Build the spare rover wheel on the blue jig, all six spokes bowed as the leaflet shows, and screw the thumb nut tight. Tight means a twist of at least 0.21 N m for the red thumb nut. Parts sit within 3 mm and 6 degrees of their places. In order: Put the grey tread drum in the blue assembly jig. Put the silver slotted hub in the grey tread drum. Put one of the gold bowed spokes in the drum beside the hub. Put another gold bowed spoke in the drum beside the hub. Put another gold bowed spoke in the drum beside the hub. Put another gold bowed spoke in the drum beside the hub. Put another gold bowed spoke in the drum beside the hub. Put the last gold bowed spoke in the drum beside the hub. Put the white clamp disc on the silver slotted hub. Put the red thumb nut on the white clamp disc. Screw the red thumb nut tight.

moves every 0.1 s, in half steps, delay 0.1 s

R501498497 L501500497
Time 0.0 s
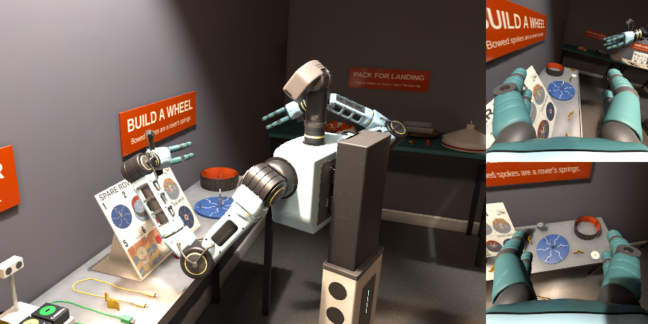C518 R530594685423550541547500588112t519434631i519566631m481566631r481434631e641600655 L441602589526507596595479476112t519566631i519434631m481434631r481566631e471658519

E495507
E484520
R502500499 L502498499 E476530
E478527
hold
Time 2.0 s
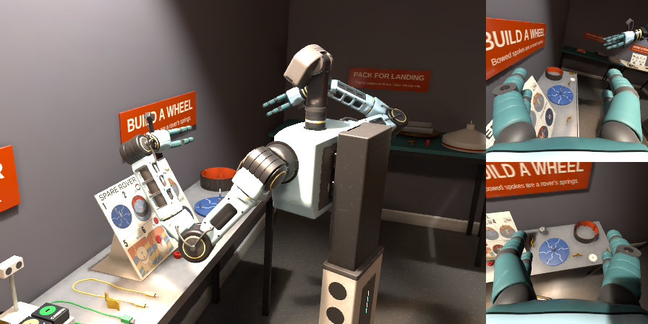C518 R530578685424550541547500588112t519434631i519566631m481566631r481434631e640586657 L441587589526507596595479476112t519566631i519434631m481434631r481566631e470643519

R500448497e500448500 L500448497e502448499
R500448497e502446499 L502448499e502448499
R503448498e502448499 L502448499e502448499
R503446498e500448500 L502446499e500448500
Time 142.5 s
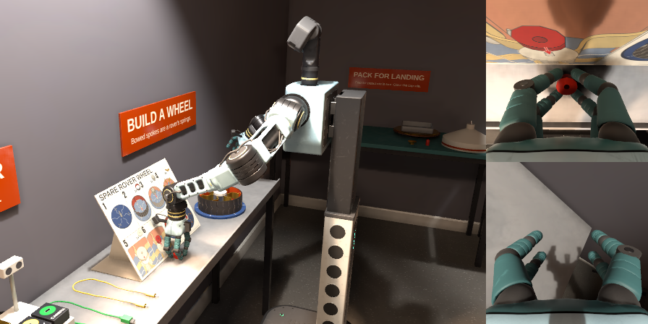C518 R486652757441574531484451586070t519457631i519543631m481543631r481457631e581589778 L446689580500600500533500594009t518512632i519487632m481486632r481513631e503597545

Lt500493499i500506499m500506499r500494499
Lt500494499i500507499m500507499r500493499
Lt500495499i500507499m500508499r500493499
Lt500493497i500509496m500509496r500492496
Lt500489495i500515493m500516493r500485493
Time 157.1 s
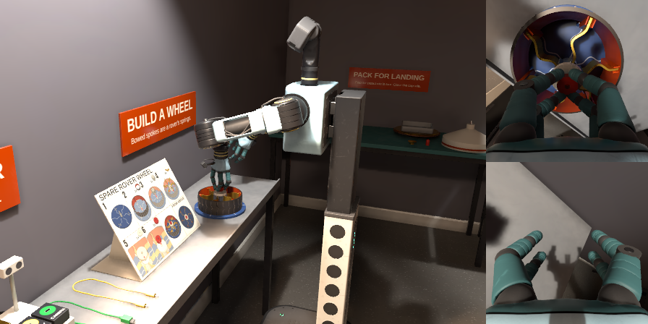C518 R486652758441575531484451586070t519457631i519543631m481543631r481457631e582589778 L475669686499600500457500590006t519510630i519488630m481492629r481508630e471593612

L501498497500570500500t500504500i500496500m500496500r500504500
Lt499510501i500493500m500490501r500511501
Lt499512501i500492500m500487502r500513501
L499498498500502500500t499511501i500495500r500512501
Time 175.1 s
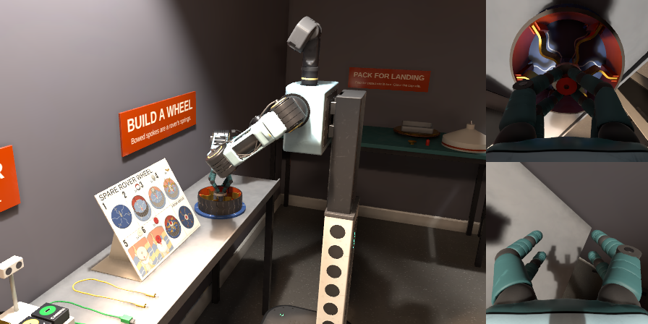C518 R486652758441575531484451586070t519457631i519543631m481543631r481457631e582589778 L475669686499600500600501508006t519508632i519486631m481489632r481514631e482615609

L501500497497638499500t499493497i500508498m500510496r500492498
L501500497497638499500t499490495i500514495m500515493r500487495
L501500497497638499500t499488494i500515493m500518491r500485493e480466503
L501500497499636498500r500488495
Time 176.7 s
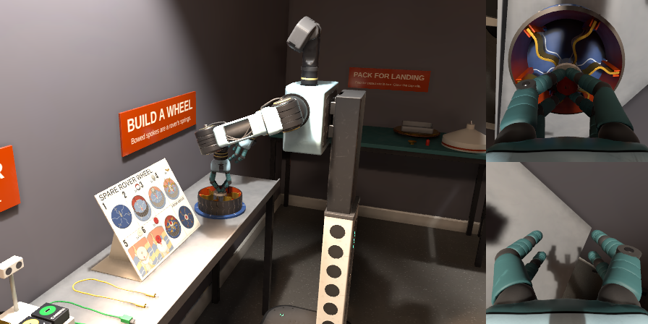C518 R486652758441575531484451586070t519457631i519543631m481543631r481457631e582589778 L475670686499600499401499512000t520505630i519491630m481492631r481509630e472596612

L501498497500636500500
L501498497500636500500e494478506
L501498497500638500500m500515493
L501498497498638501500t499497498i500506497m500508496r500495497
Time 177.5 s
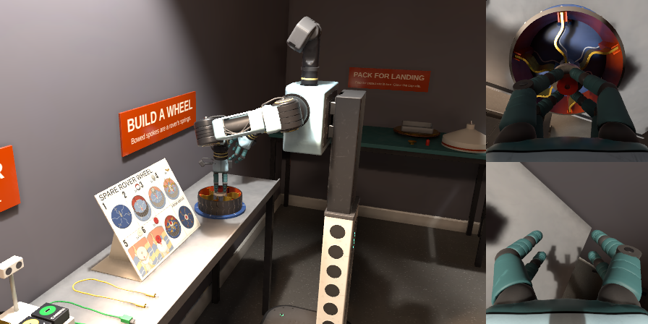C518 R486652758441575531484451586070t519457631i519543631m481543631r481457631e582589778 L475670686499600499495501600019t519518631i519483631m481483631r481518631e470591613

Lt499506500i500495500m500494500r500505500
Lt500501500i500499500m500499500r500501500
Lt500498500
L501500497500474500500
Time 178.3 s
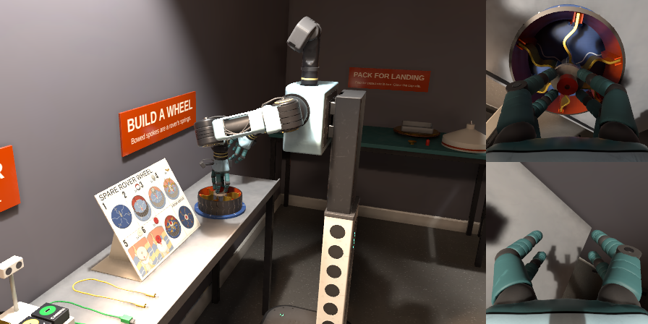C518 R486652758441575531484451586070t519457631i519543631m481543631r481457631e582589778 L475670686499600500449500586027t519522631i519478631m481478631r481522631e470592613

L501500497502362499500
L501500497502362499500
L501500497500364500500e506516498
L501500497501364502500
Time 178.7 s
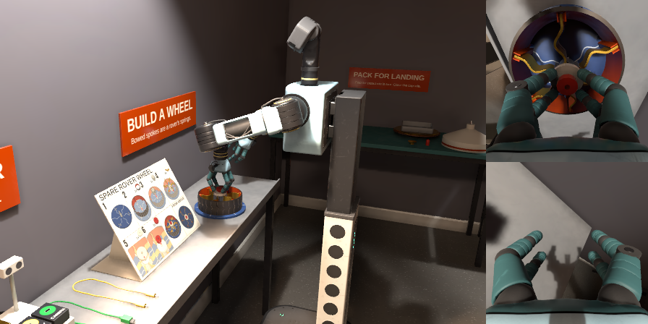C518 R486652758441575531484451586070t519457631i519543631m481543631r481457631e582589778 L475670686499600500405499532027t519522631i519478631m481478631r481522631e471595612

L502500499501364502500
L501500497503362501500
L501498497503362501500
L501498497502362499500e509520495
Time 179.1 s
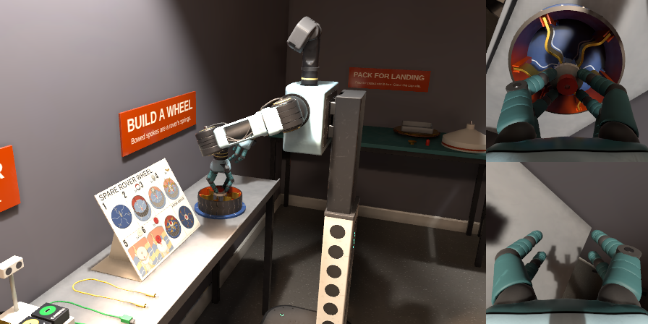C518 R486652758441575531484451586070t519457631i519543631m481543631r481457631e582589778 L475670686499600500411499454027t519522631i519478631m481478631r481522631e472598611

L501498497502362499500
L501500497503362501500
L503500497501364502500
L501500497503364501500
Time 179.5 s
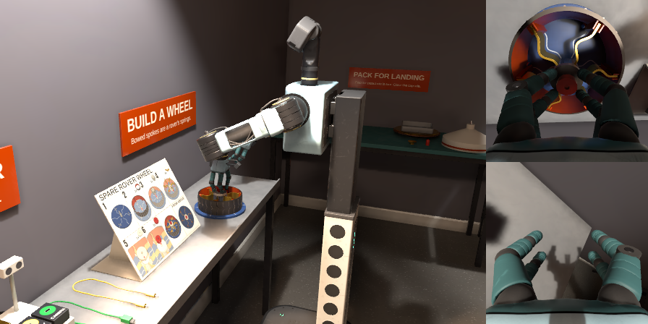C518 R486652758441575531484451586070t519457631i519543631m481543631r481457631e582589778 L475670686499600500473499404027t519522631i519478631m481478631r481522631e474602610

L501500497503364501500e512524498
L501500497502362499500
L501498497503362501500
L501498497503362501500
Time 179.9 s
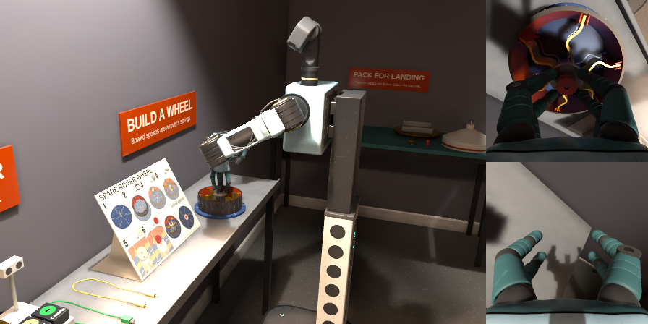C518 R486652758441575531484451586070t519457631i519543631m481543631r481457631e582589778 L475670686499600499551500414027t519522631i519478631m481478631r481522631e476607610

L501500497503364501500
L501500497503364501500e520528502
L501500497503364501500
L501498497501362502500
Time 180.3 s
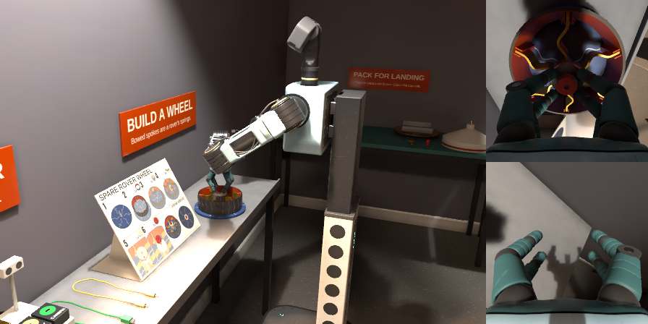C518 R486652758441575531484451586070t519457631i519543631m481543631r481457631e582589778 L475670686499600500597501477027t519522631i519478631m481478631r481522631e480612609

L501500497500362500500
L501500497501362502500t500496500i500505500m500504500r500496500e525528504
L503500497503364501500
L503500497503364501500t500496500m500504500r500496500
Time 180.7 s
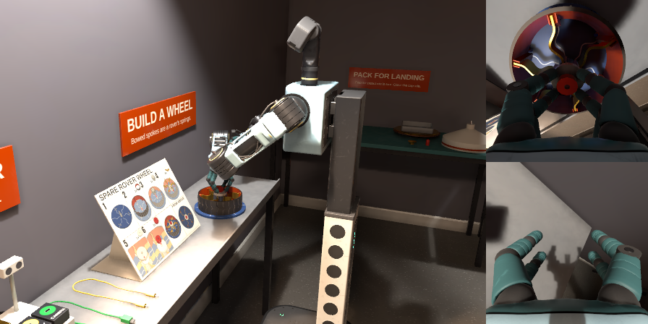C518 R486652758441575531484451586070t519457631i519543631m481543631r481457631e582589778 L475670686499600499584501555024t519520631i519480631m481480631r481520631e484617610

L501500497503364501500t500496500i500505500m500504500r500496500
L501500497t500496500i500505500m500504500r500496500
L502498499499492503500t500496500i500505500m500504500r500496500e497498503
L501498497498570501500t500496500i500505500m500504500r500496500
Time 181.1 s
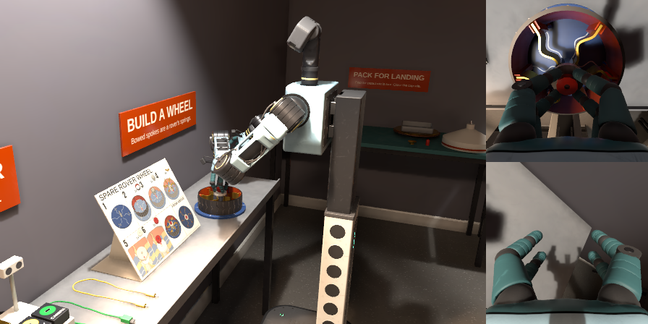C518 R486652758441575531484451586070t519457631i519543631m481543631r481457631e582589778 L475670686499600500531500595013t519515631i519486631m481484631r481516631e489622610

L501498497498614501500t500496500i500501500m500504500r500496500
L501500497499628498500t500496500i500500499m500504500r500496500
L503500497499630498500t500496500m500504500r500496500e471468495
L501500497499628498500t500496500i500499500m500504500r500496500
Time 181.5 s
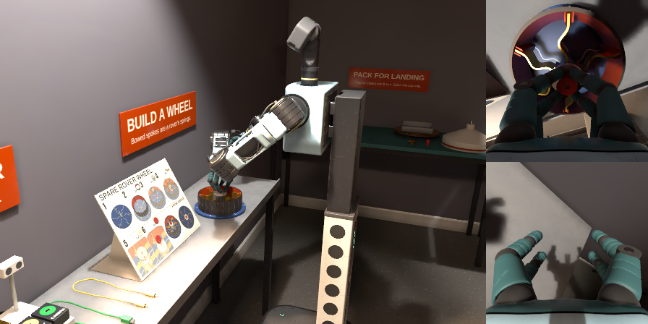C518 R486652758441575531484451586070t519457631i519543631m481543631r481457631e582589778 L475670686499600500586501551007t519510631i519486631m481488631r481511631e484617610

L501498497499628498500t499496500m500505500r500501500
L501500497499628498500t499496500m500506500
L499500498500628500500t499496500m500507499
L501500497500630500500t499499500i500501500m500504499r500499500e479470501
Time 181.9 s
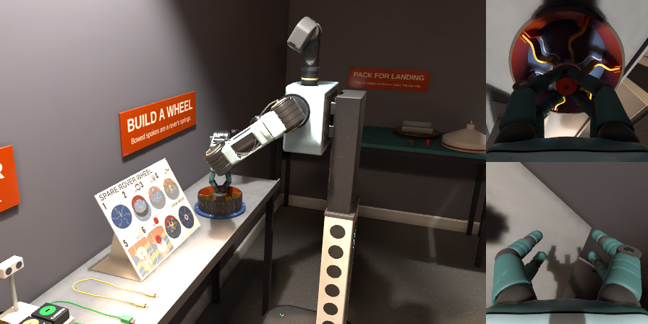C518 R486652757441574531484451586070t519457631i519543631m481543631r481457631e582589778 L475670686499600500598501478006t519508632i519486631m481489632r481512631e480612609

L501502497498630501500t499492496i500512495m500514493r500487495
L501502497497630499500t499484491i500523489m500524486r500477489
L501500497497628499500t499480489i500528485m500531481r500472484
L501498497499628498500i500525486m500528483r500475485
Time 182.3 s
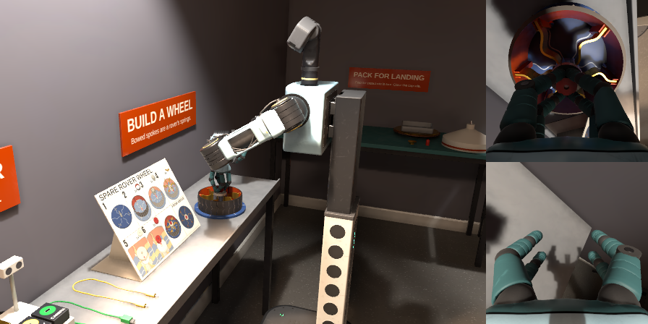C518 R486652758441575531484451586070t519457631i519543631m481543631r481457631e582589778 L475670686499600499563500422000t520504630i519491629m481493630r481507630e478609609

L501498497499628498500e482468504
L503498497499630498500t498487492
L503498497498630501500
L503498497498630501500
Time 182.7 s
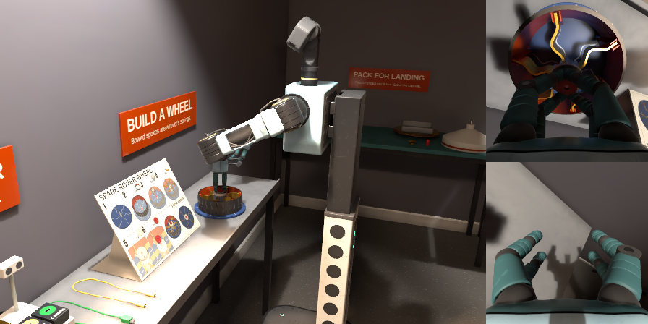C518 R486652758441575531484451586070t519457631i519543631m481543631r481457631e582589778 L475670686499600500492500400000t520500628i519492629m481494630r481507630e475604610

L503498497497628499500
L503498497497606499500
L503498497499566498500
hold
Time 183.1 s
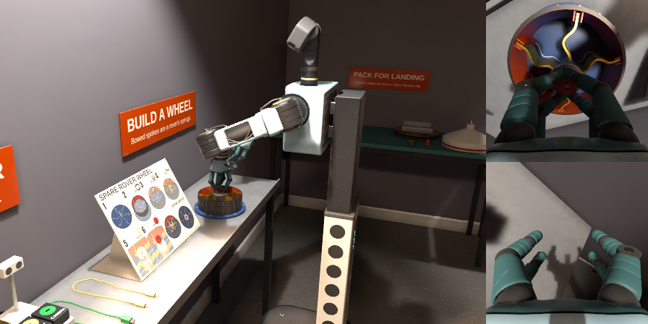C518 R486652758441575531484451586070t519457631i519543631m481543631r481457631e582589778 L475670686499600500430499428000t520500628i519492629m481494630r481507630e473600611

hold
hold
hold
L503498497498544501500
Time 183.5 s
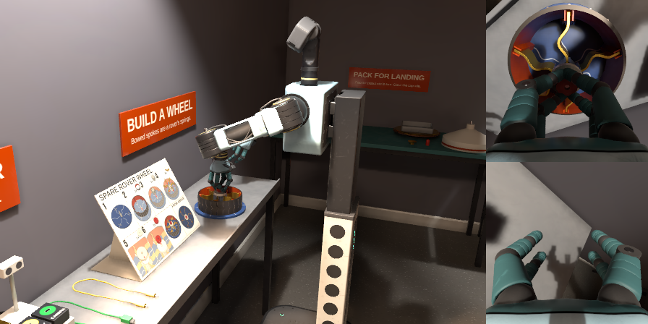C518 R486652758441575531484451586070t519457631i519543631m481543631r481457631e582589778 L475670686499600500425499434000t520500628i519492629m481494630r481507630e473600610

L503498497498590501500
L503498497498626501500e490472508
L503498497497628499500
L501498497499594498500
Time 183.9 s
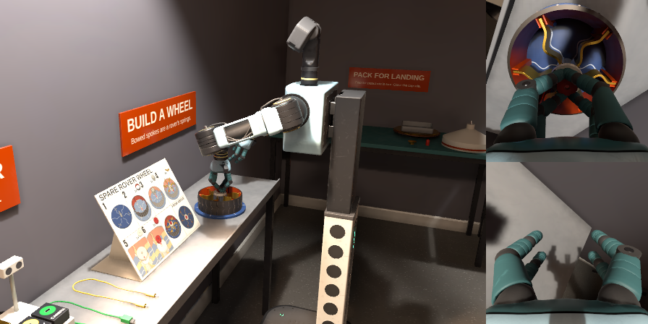C518 R486652758441575531484451586070t519457631i519543631m481543631r481457631e582589778 L475670686499600500402499478000t520500628i519492629m481495630r481507630e472598611

hold
L501498497500518500500
hold
hold
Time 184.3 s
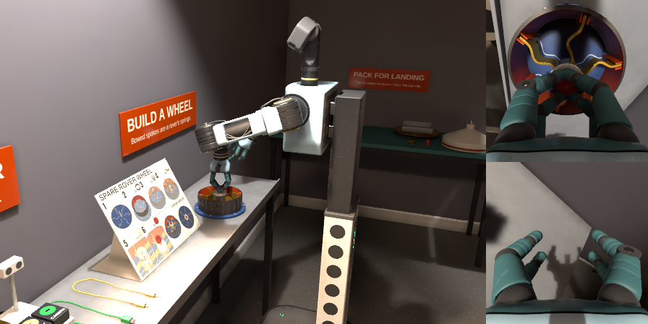C518 R486652758441575531484451586070t519457631i519543631m481543631r481457631e582589778 L475670686499600500400499509000t520500628i519492629m481495630r481507630e471596612

hold
L501498497498538501500
L501498497498578501500
L501498497498610501500
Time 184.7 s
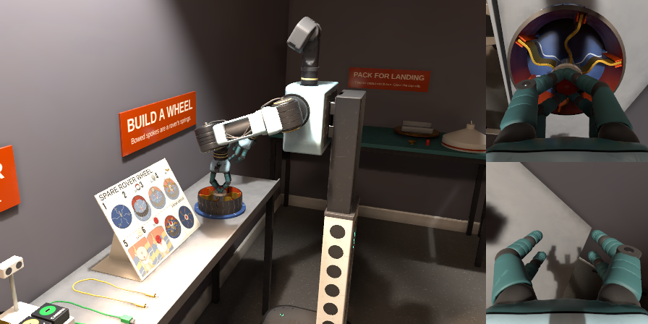C518 R486652758441575531484451586070t519457631i519543631m481543631r481457631e582589778 L475670686499600500402499520000t520500628i519492629m481495630r481507630e471595612

L501498497498612501500
L501498497500582500500
L501498497500544500500
hold
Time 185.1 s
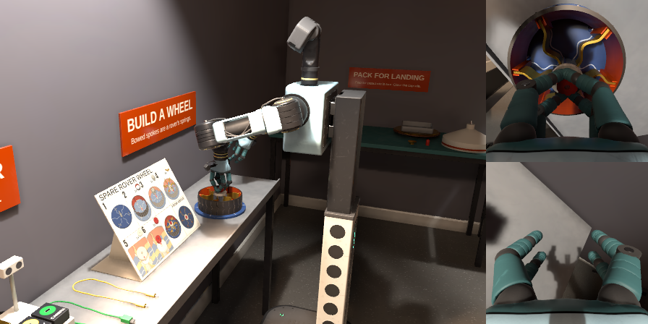C518 R486652758441575531484451586070t519457631i519543631m481543631r481457631e582589778 L475670686499600500430499571000t521499628i519492629m481495630r481508630e471593612

hold
hold
L501498497498526501500
L501498497498552501500
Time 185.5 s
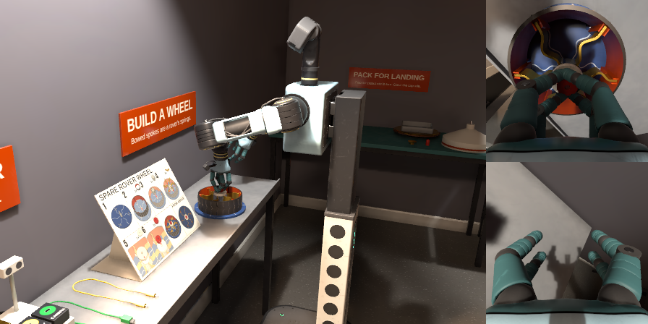C518 R486652758441575531484451586070t519457631i519543631m481543631r481457631e582589778 L475670686499600500432500574000t521499627i519492629m481496630r481508630e471593612

L501498497498572501500
L501498497500574500500e496484508
L501498497500554500500
Lt498491495
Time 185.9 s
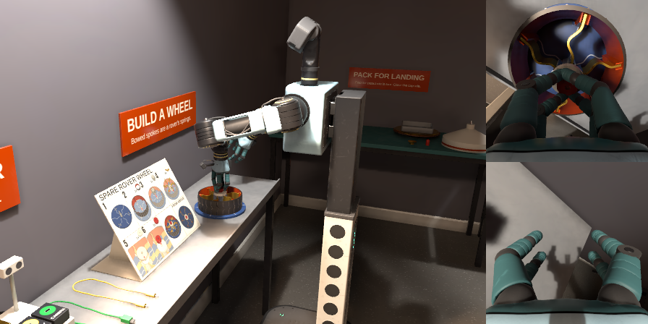C518 R486652758441575531484451586070t519457631i519543631m481543631r481457631e582589778 L475670686500600500462500593000t521497627i519492630m481497629r481509630e471592613

hold
Lr500473484
Li500526485
hold
Lt499495497i500523488m500519488r500476487
Lt499507502i500510495m500505496r500490495
Lt499520504i500494500m500487501r500506500
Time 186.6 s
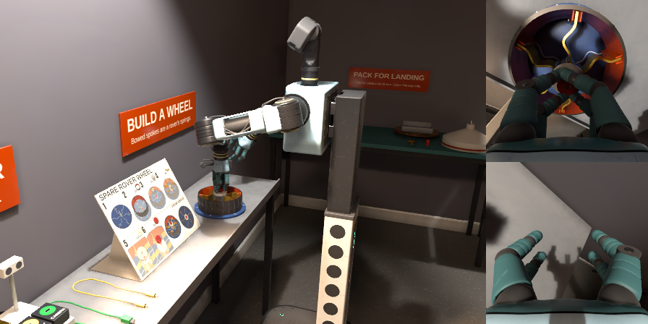C518 R486652758441575531484451586070t519457631i519543631m481543631r481457631e582589778 L476670686499600500469500595000t522496626i519490630m481498629r481509630e470591613

Lt498521505i500488501m500481502r500512501
Lt498526506i500486502m500478503r500513501
Lt498529505i500490501m500478502r500511500
Lt497517501i500496500m500491500r500505500
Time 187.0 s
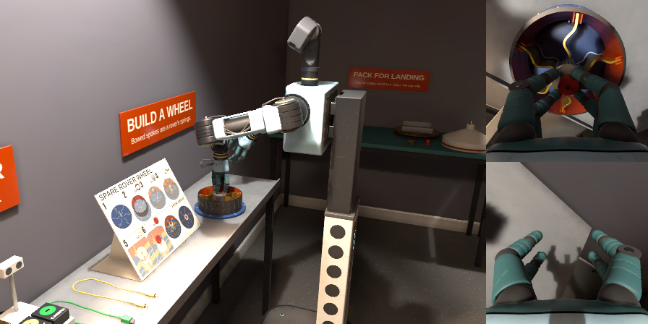C518 R486652757441575531484451586070t519457631i519543631m481543631r481457631e582589778 L475670685499600500469500595022t520518631i519480631m481481631r481520631e470591613

Lt498503500m500499500r500501500
L502498495501480502500t499495500i500501500m500503500r500498500
L501498496501444502500t500493500m500503500
L501498497501410502500m500502500
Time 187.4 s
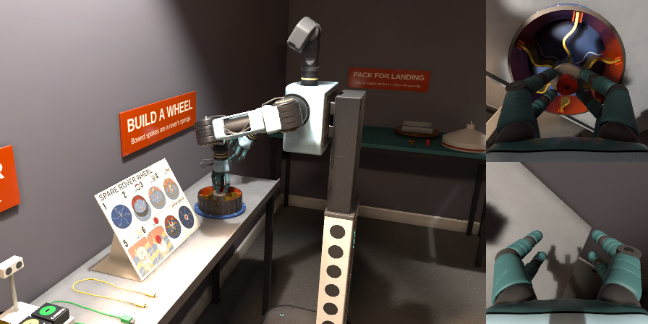C518 R486652758441574531484451586070t519457631i519543631m481543631r481457631e582589778 L475670686499600500464500593030t518524631i519478631m481477631r481522631e470591613

L502498499502392499500
L501500497502386499500
L501500497502384499500
L501500497500384500500t500495500i500505500m500504500r500496500
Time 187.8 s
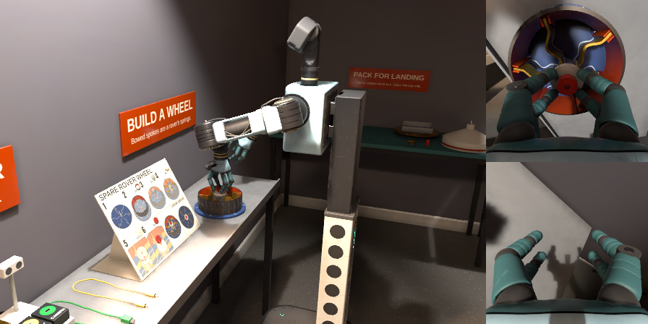C518 R486652758441575531484451586070t519457631i519543631m481543631r481457631e582589778 L475670686499600500417499555027t518521631i519478631m481478631r481522631e471594612

L501498497501384502500e504512501
L501498497501384502500t500495500i500505500m500504500r500496500
L502498499503384501500t500495500i500505500m500504500r500496500
L501500497502404499500t500495500i500505500m500504500r500496500
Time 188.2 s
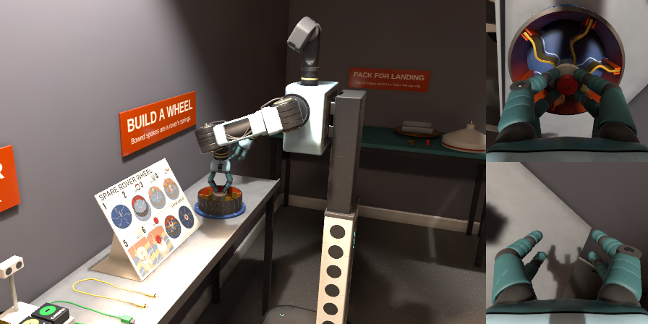C518 R486652758441575531484451586070t519457631i519543631m481543631r481457631e582589778 L475670686499600500402499481015t518515631i519484631m481482631r481517631e472597611

L501500497502440499500t500495500i500505500m500504500r500496500
L501500497500474500500t500497500i500505500m500504500r500496500
Lt500501500i500505500m500504500r500496500
Li500505500m500499500r500496500
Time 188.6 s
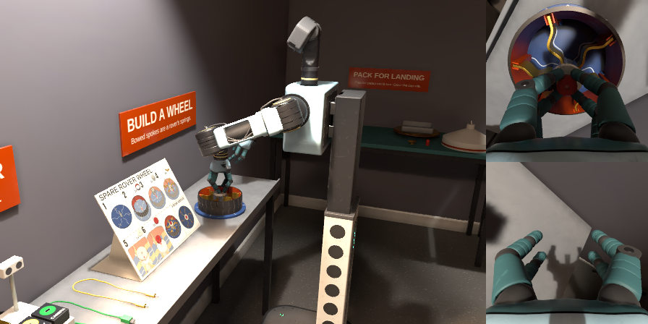C518 R486652757441575531484451586070t519457631i519543631m481543631r481457631e582589778 L475670686499600500410499456008t518513632i519488631m481486631r481513631e472598611

Lt500498500i500501500m500501500r500501500
L501500497500520500500t500490496i500510495m500510496r500490496
L501500497500552500500t500483493i500520489m500521490r500480490
L501500497500584500500t500485493r500480490
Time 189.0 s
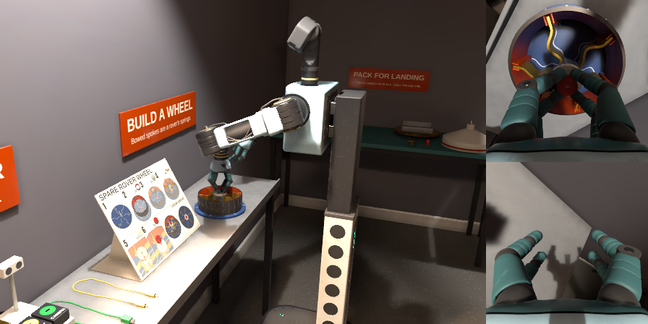C518 R486652758441575531484451586070t519457631i519543631m481543631r481457631e582589778 L475670686499600499408499461003t518511631i519491631m481488630r481511631e472598611

L501498497500600500500t500488494r500482491
L502498499500606500500t499489494i500521488m500519490r500479489e494478506
L501496497498606501500t499492496i500517491m500514493r500483492
L499496496500588500500t498490495i500520489m500514492r500481490
